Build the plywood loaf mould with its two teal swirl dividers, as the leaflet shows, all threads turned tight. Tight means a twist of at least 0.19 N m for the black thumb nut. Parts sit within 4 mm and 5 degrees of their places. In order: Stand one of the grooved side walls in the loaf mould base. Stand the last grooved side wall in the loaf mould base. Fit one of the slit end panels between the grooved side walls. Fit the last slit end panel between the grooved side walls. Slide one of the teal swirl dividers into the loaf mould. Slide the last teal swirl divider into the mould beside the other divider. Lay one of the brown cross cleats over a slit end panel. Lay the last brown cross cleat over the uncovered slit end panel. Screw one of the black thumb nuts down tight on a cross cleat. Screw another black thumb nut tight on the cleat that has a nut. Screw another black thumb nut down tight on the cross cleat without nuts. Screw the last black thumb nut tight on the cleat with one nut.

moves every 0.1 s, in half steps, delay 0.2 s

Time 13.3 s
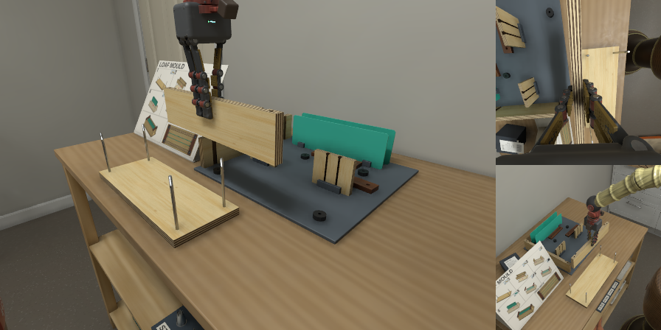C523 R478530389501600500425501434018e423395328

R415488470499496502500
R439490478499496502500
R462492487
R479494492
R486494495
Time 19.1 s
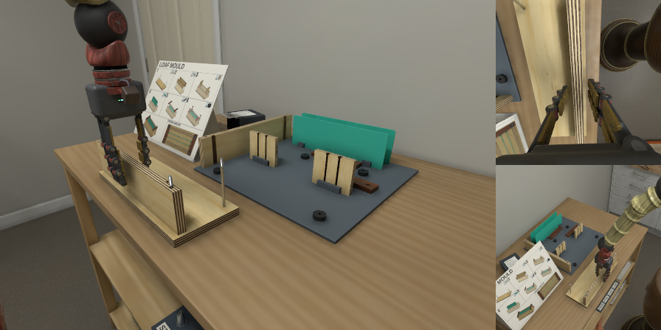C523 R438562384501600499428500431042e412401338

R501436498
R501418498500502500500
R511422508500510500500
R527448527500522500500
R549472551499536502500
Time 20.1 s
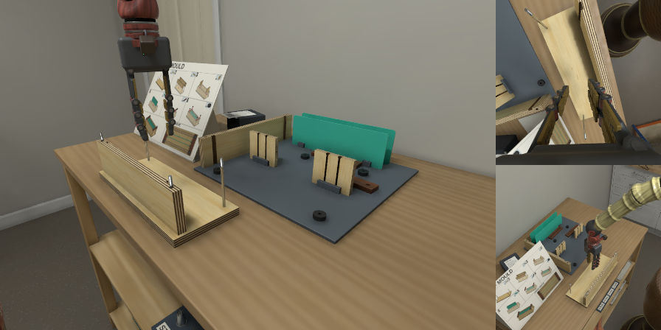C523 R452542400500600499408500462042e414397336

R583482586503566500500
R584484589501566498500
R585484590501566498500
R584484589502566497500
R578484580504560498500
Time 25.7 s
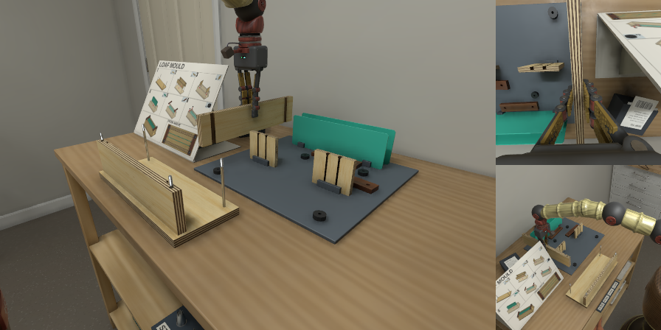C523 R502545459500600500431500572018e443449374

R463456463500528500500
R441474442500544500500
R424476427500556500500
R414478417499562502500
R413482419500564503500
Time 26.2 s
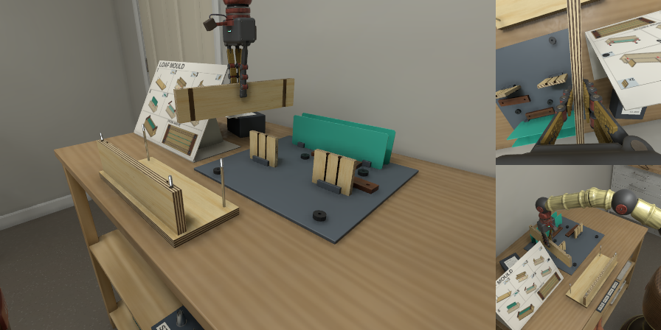C523 R492531451501600500452500588018e437430367

R415486420500564503500
R417490420498564503500
R417492420498564503500
R415490420499566502500
R413488419499566502500
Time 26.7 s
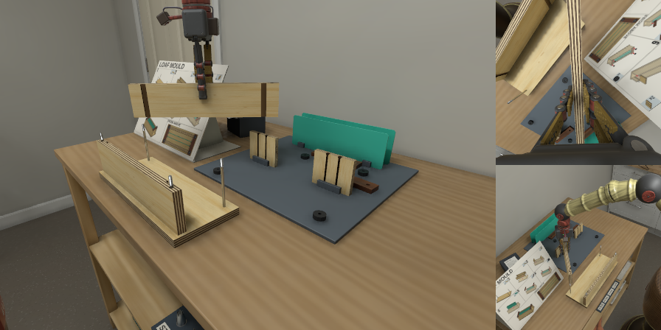C523 R470529430501600501510499600018e423407351

R416488421499562502500
R428490430499554502500
R441492442499546502500
R458494459500532503500
R475494474500520503500
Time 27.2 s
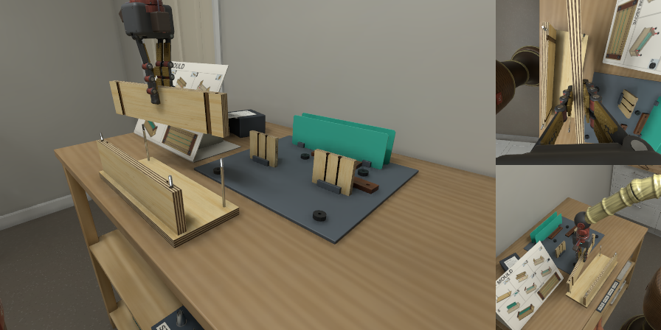C523 R448527411501600501561499579018e410395336

R486494485499512502500
R491494489499508502500
R495494494
R498494496500500500500
hold
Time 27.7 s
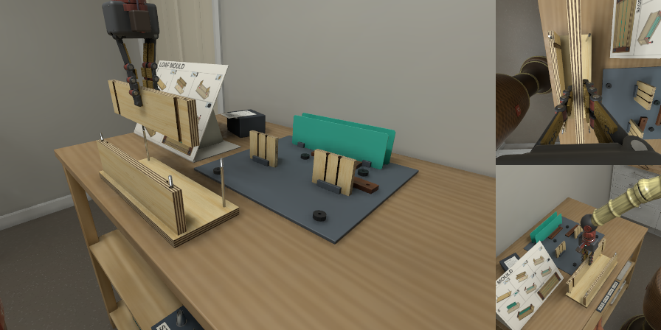C523 R443527406500600500573500569018e406392331

R500494497
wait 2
R528502493
R555510489
R564514487499500502500
R555510489
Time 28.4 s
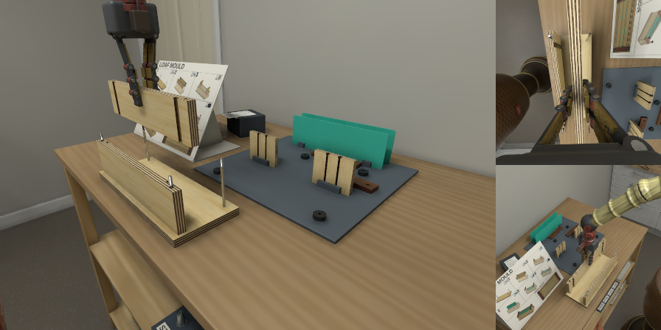C523 R444527405500600500572500569018e407392331

R540504490
R526502492
R510504493
R504508495
R500510497
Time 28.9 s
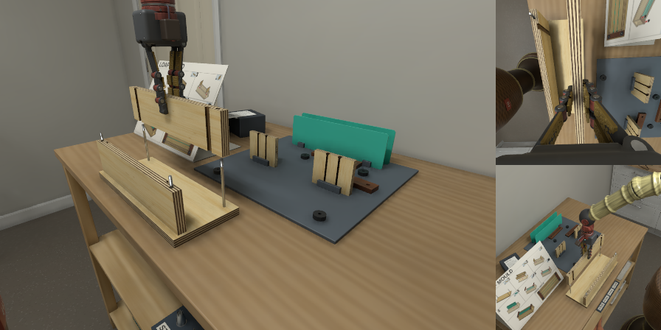C523 R457531403499600499572501569018e414395334

R500510497
R500510497
R500506497
R500502497
R500496497
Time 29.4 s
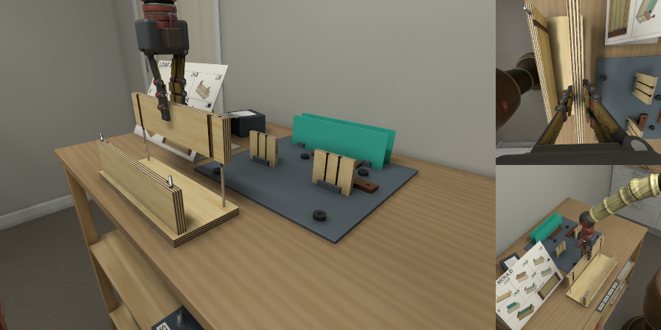C523 R458535403499600499572501569018e415397335

hold
hold
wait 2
R501494498
hold
hold
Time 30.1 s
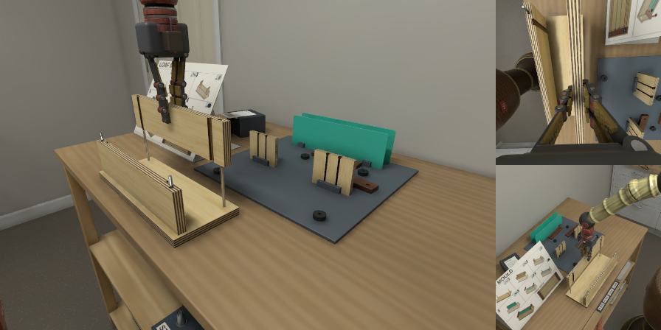C523 R458536403499600499572501569018e415397336

hold
R500498497500500500500
R500502497
R500510497
R500512497
R500508497
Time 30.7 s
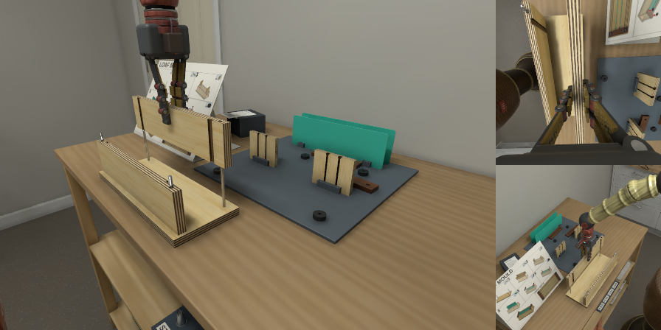C523 R458537403499600499572501569018e415398336

hold
hold
hold
R501484496503500502500
R502476494505500504500
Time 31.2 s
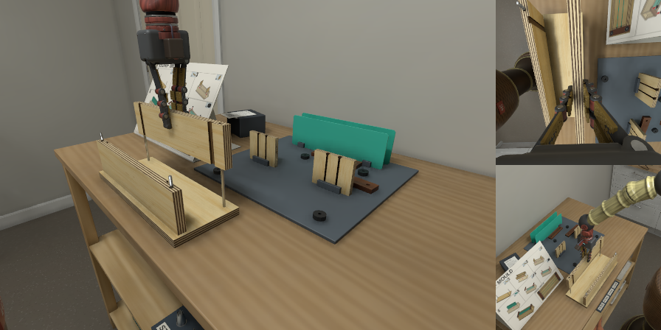C523 R458539404500600499572501569018e416399338

R502476494505500504500
hold
R500494497
R500500500
R500508497
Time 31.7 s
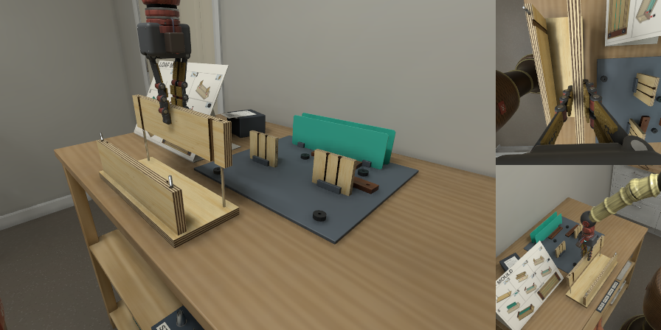C523 R458536403497600502572501569018e416397335

R500512497
R501506496
R500498497
hold
hold
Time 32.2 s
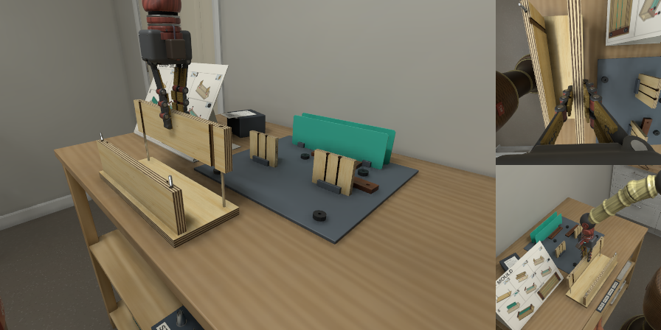C523 R458539403497600501572501569018e417398337

R500516497
R500540497
R501564498
R503568500
R501560498501500498500
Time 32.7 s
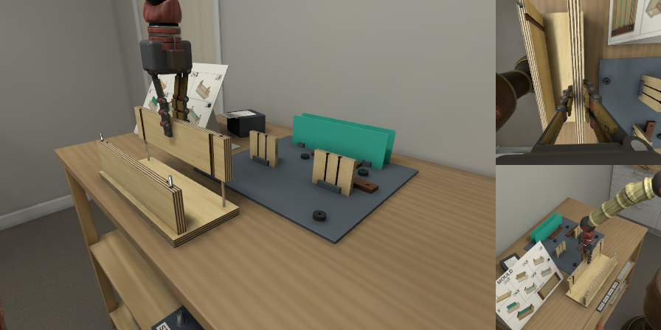C523 R458546403497600501572501569018e418401339

R501544498
R501530498
R501522498
R501510498
hold
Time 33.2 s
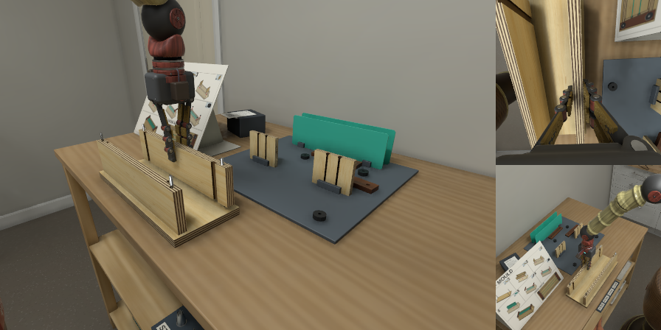C523 R458560403498600501572501569018e422408345

hold
R501500498500500500518
Re507500510
hold
hold
hold
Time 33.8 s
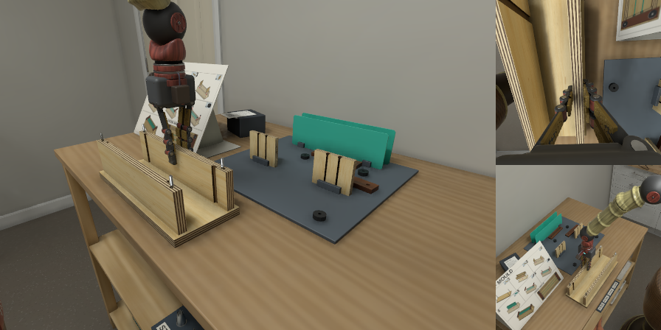C523 R458561403498600501572501569019e423409347

R498494493
hold
hold
R500486497
R500464497
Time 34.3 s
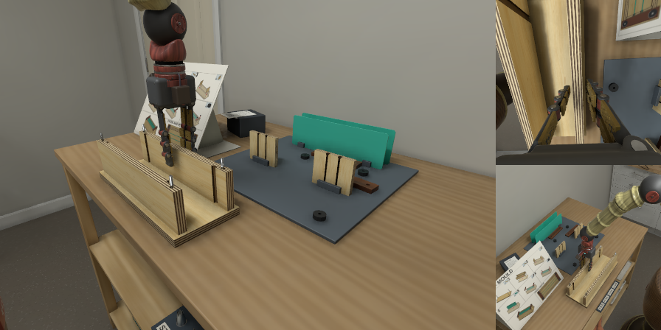C523 R458561403498600501572501569036e423409347

R501438498
R501420498
R512426504
R533450516
R558480533500500500500
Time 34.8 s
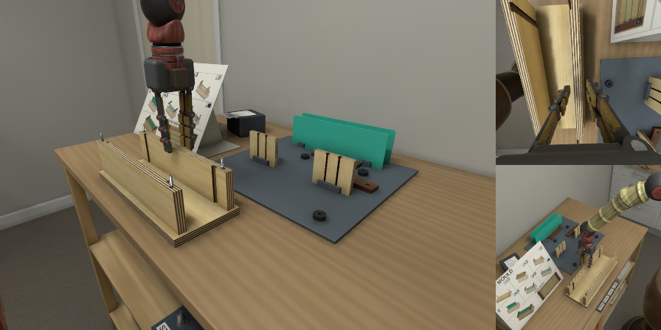C523 R458550403498600501572501569036e420403342

R585496553
R601502559498500499500
R606502562
R607500561
R606500562501500496500
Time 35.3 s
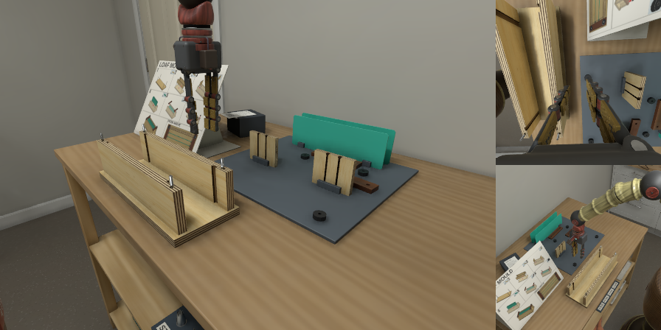C523 R476545414498600501572501569036e428409347

R601500559
R588500552
R570500539
R547498524
R527496515
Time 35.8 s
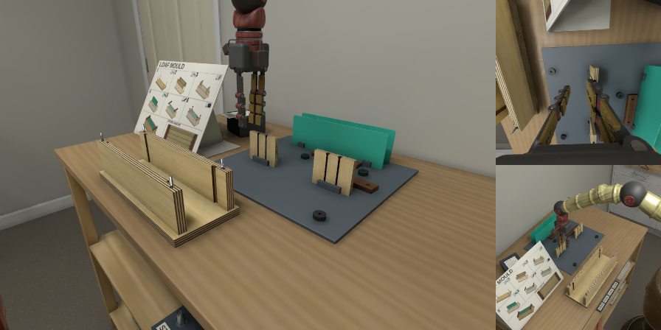C523 R503546430499600499572501569036e443427358

R514494508
R508496503
hold
hold
hold
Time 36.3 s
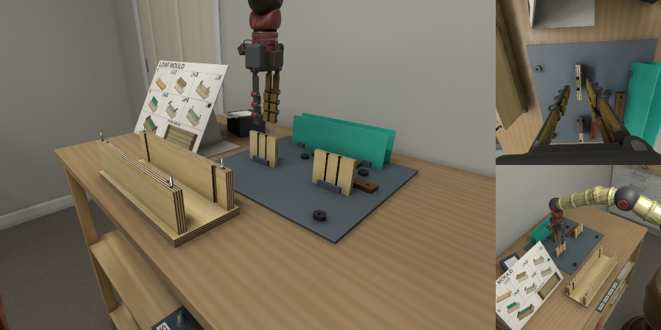C523 R510547435499600500572500569036e447434361

hold
hold
R498514496
R497534498
R497556498
R500562500
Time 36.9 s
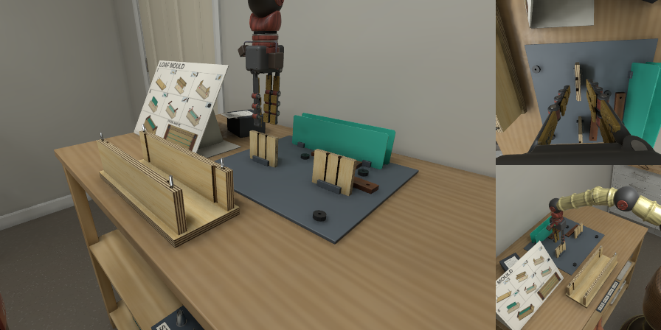C523 R510549435500600500572500569036e447434361

R500560497
R500550497501500498500
R498534496
R498520496
R500506497
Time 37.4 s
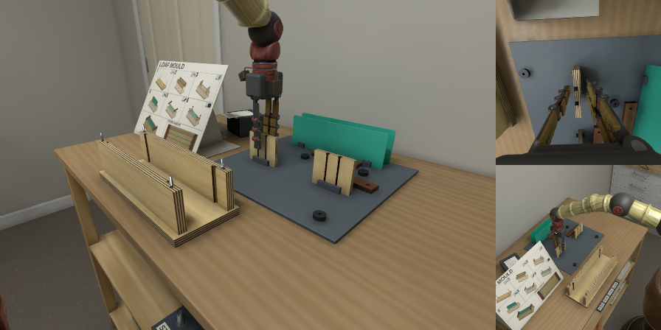C523 R510565435500600500572500569036e450443364

hold
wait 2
R498496496500500500464
hold
R500496497
hold
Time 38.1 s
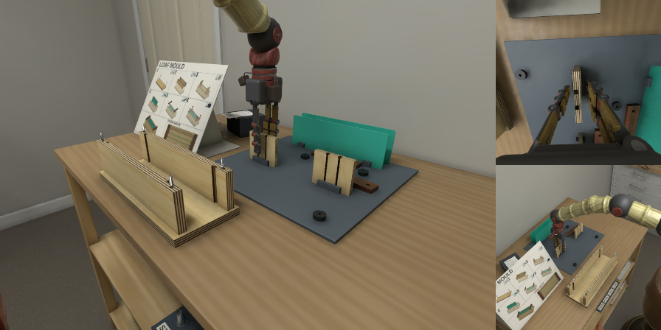C523 R510567435500600500572500569036e450444364

hold
hold
hold
hold
hold
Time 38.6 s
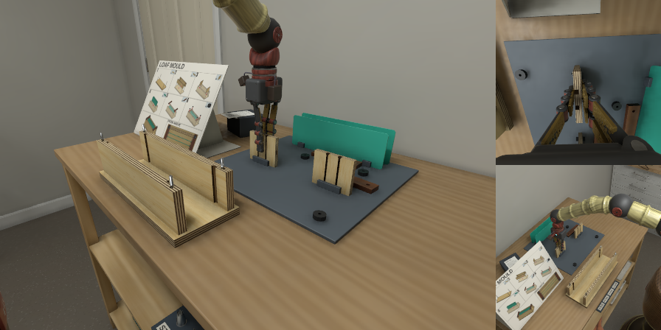C523 R510567435500600500572500569012e450444364

hold
hold
hold
R498472496
R498446496
R495418496501498498500
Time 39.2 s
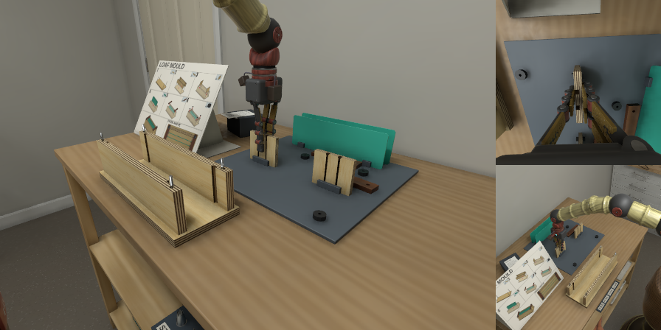C523 R510567435500600500572500569011e450444364

R484408491500492500500
R459412488501480498500
R432426485501466498500
R408446480501454498500
R397458479504446498500
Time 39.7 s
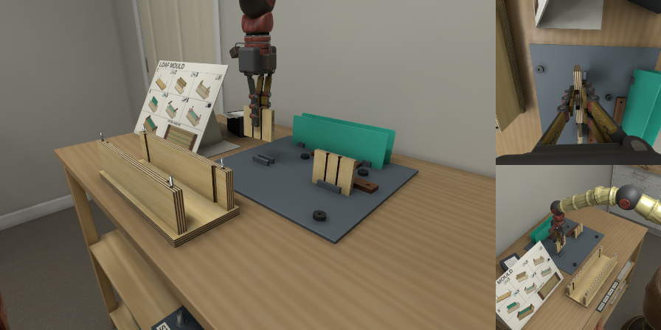C523 R505547434501600501565498576011e445431360

R385474478506440499500
R376480476506436499500
R373484474504434501500
R373484474504434501500
R375486475506434502500
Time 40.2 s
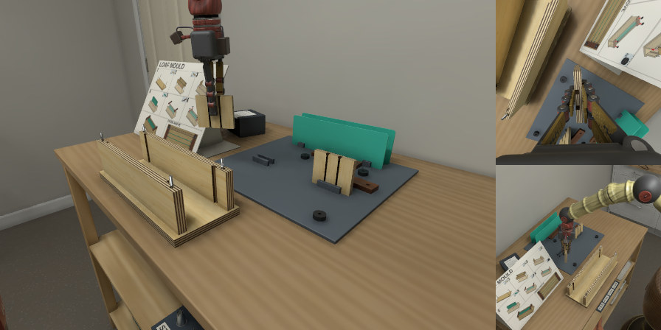C523 R475538429502600507518493598011e427411351

R375486475505434504500
R375484475505436504500
R376484476505438504500
R392488478504444505500
R414490482504454505500
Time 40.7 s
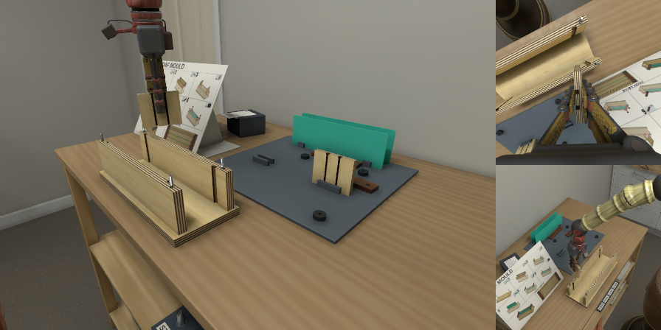C523 R442535423496599512460488591011e411399342

R442496487502468504500
R462500492500480503500
R479500495500488503500
R488498496500494503500
R494496495
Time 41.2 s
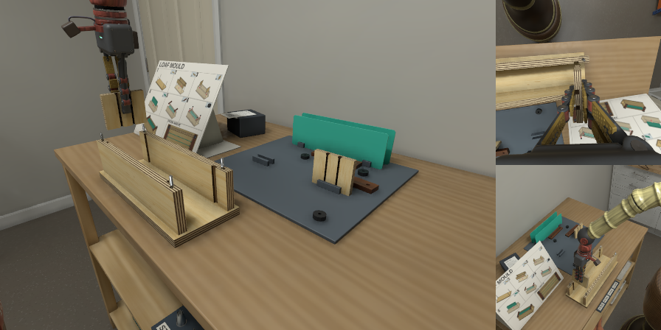C523 R424534420490599511433485573011e403396338

hold
hold
hold
R503518500
R506536499502502501500
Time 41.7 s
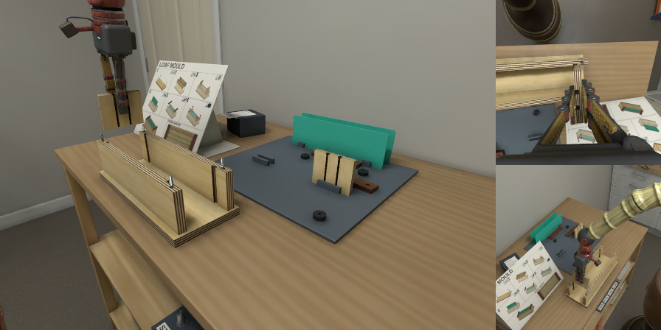C523 R423535420489599511432484572011e403395338

R504538498
R501522498
R500508497
R499504494
R500500493
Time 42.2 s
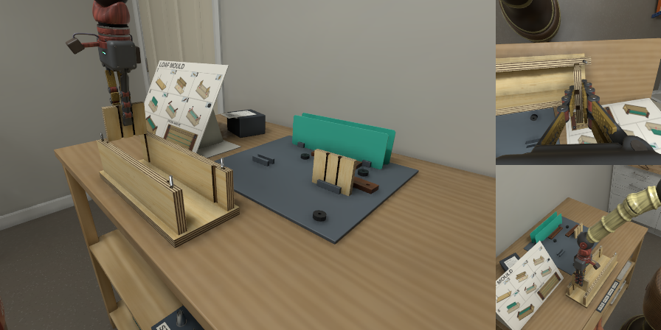C523 R424542420489599512433484573011e405399341

R503498492
R505496494
R505498494
R504500495495500496500
R501502496493500492500
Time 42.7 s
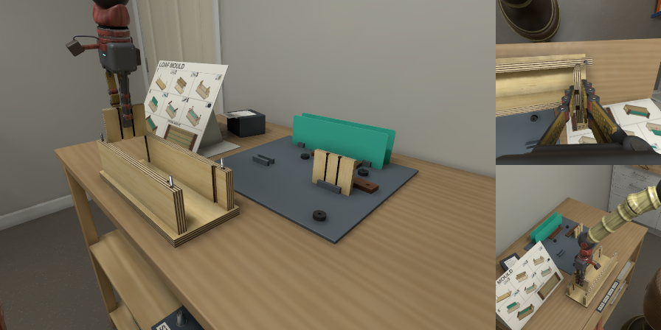C523 R424543420488599512433483572011e405399341

R498504499490500490500
R494504501490500490500
hold
hold
hold
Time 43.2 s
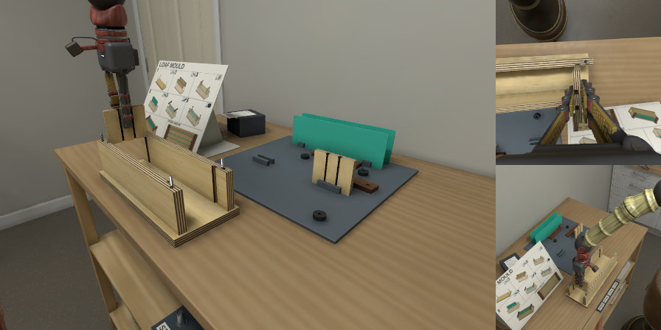C523 R423544421495600505432492573011e404400344

hold
R497500498495500494500
R494506501492500491500
R493516502493500492500
R498526503496500495500
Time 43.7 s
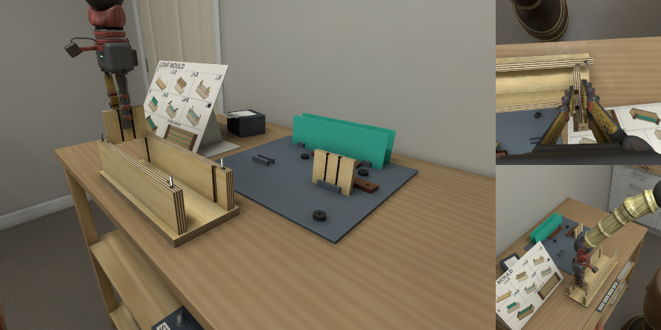C523 R423544421497600504432495573011e403400345

R500546500
R500564497
R498562496
R500546497
R500532497
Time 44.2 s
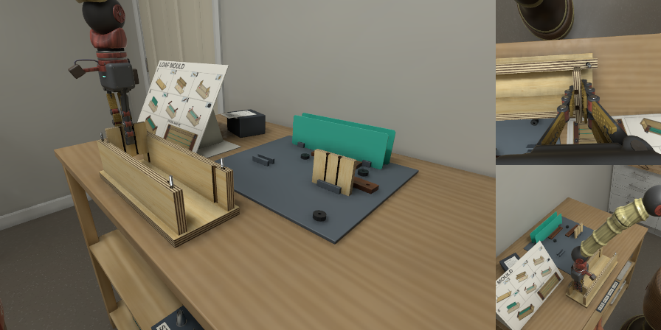C523 R422557421500600500432500573011e403407353

R500524497
R500512497
hold
hold
R501502496500500500525
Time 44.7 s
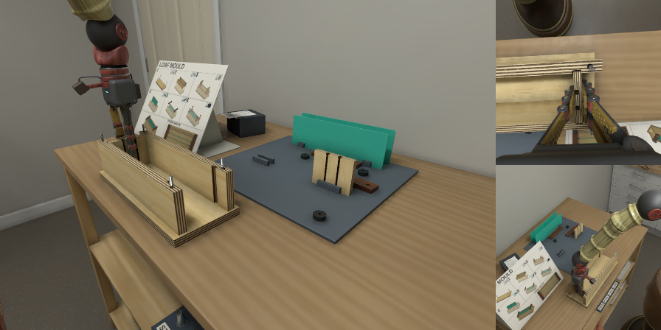C523 R422564421500600501432499573011e404412357

hold
hold
hold
hold
hold
hold
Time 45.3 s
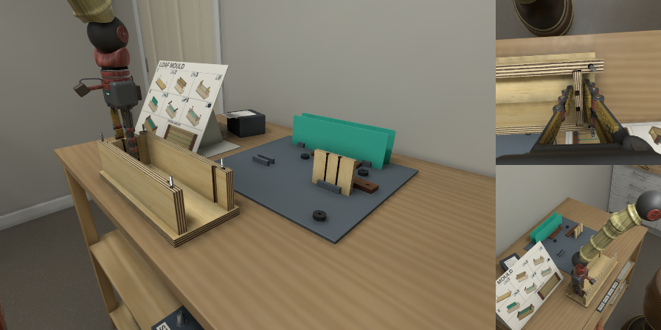C523 R422565421499600500432499573027e404412358

hold
R500484497
R500462497
R500432497
R501406496
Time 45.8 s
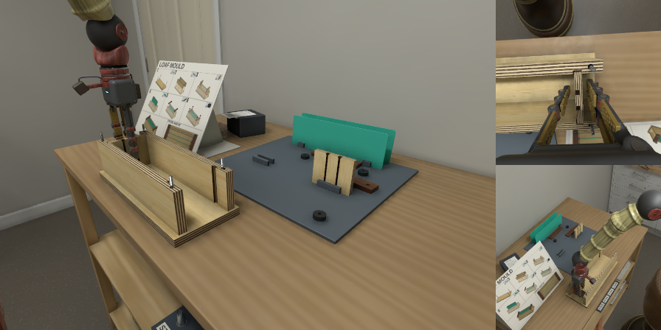C523 R422563421500600501432499573036e404411357

R512402494500496500500
R533422489500488500500
R563454484497478500500
R596478481497468500500
R617494476498460499500
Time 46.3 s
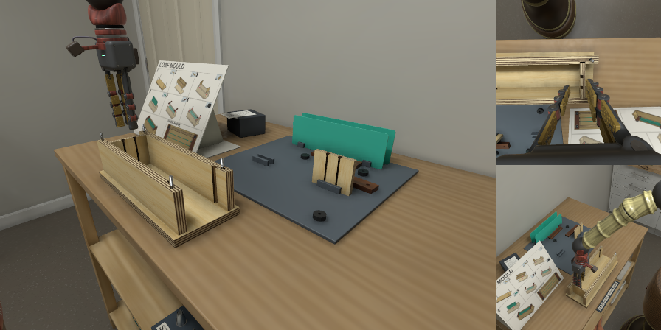C523 R427543420500600501428499569036e403401346

R624502472500456500500
R626502471501454498500
R626500471500454497500
R626502471500454497500
R626502473500454497500
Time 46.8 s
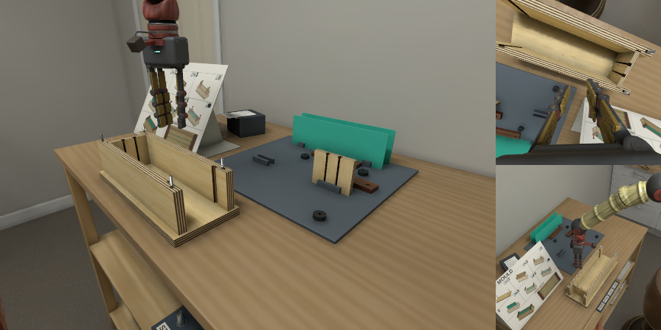C523 R458542414498600500407498537036e416403344

R627504472500454497500
R629502473501454496500
R627502472501454496500
R626502471501454498500
R626502471501454498500
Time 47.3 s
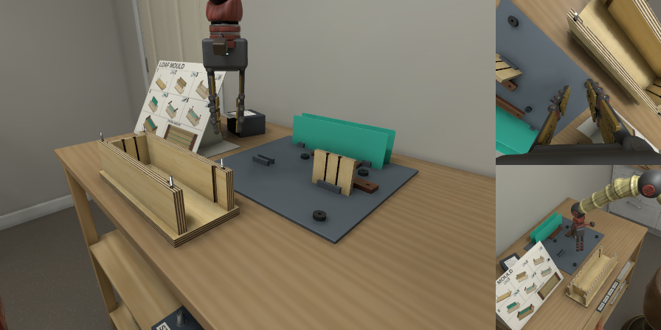C523 R492544407499600500400499496036e433410344

R627504472500454497500
R626504473501454496500
R626504473500454497500
R618500475500458497500
R600502479501464498500
